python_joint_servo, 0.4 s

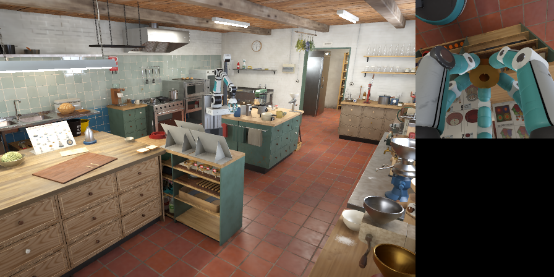R joints 0 3 117 0 60 40, 489 1 359, 0 0 -100, 77 -64 0, 31, tips 0 -24 146, 22 -8 146, 14 19 146, -14 18 146, -23 -8 146. Torso joints 860. Base. Camera 3196 -1494 975, -88 38 -30, 40 92 0
arm.servo_j([0.000, 0.056, 2.034, -0.001, 1.053, 0.696])
arm.gripper.move(0.031)
arm.move_thumb(0.000, -0.024, 0.146)
arm.move_index(0.022, -0.008, 0.146)
arm.move_middle(0.014, 0.019, 0.146)
arm.move_ring(-0.014, 0.018, 0.146)
arm.move_little(-0.023, -0.008, 0.146)
torso.move(0.860)
base.move(0.000, 0.000, 0.000)

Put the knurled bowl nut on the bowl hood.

arm.servo_j([0.000, 0.056, 2.033, -0.001, 1.054, 0.695])
arm.gripper.move(0.016)
arm.move_thumb(0.002, -0.007, 0.137)
arm.move_index(0.003, 0.000, 0.135)
arm.move_middle(0.001, -0.001, 0.133)
arm.move_ring(-0.002, 0.000, 0.134)
arm.move_little(-0.003, -0.002, 0.135)
base.move(-0.108, -0.062, 0.018)
